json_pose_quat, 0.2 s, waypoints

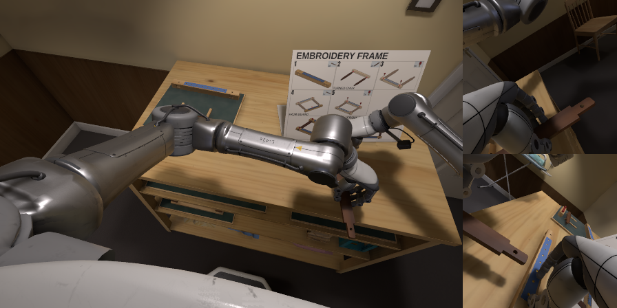R 612 -220 40, 0 4 -100, -3 100 4, 16, tips 15 28 134, 16 73 135, 7 48 80, -11 43 71. L 429 -235 75, -10 -2 -99, -7 100 -1, 23, tips 15 -30 134, 25 -69 136, 6 -69 135, -11 -69 131. Base. Head 13 55. Camera 126 14 633, 56 13 -82, 23 -97 0
{"right": {"position": [0.612, -0.220, 0.040], "rotation": [0.002, -0.013, 1.000, 0.019], "gripper": 0.016, "thumb": [0.015, 0.028, 0.134], "index": [0.016, 0.073, 0.135], "middle": [0.007, 0.048, 0.080], "ring": [-0.011, 0.043, 0.071]}, "left": {"position": [0.429, -0.235, 0.075], "rotation": [0.052, 0.037, -0.998, 0.007], "gripper": 0.023, "thumb": [0.015, -0.030, 0.134], "index": [0.025, -0.069, 0.136], "middle": [0.006, -0.069, 0.135], "ring": [-0.011, -0.069, 0.131]}, "base": [0.000, 0.000, 0.000], "head": [0.229, 0.960]}

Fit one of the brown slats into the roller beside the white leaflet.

{"right": {"position": [0.611, -0.220, 0.039], "rotation": [0.002, -0.014, 1.000, 0.020], "gripper": 0.017, "thumb": [0.015, 0.027, 0.134], "index": [0.016, 0.074, 0.135], "middle": [0.007, 0.047, 0.080], "ring": [-0.011, 0.044, 0.072]}, "left": {"position": [0.443, -0.265, 0.056], "rotation": [0.051, 0.006, -0.999, 0.014], "gripper": 0.007, "thumb": [0.017, -0.053, 0.127], "index": [0.024, -0.056, 0.132], "middle": [0.006, -0.063, 0.133], "ring": [-0.012, -0.064, 0.130]}, "head": [0.228, 0.960]}
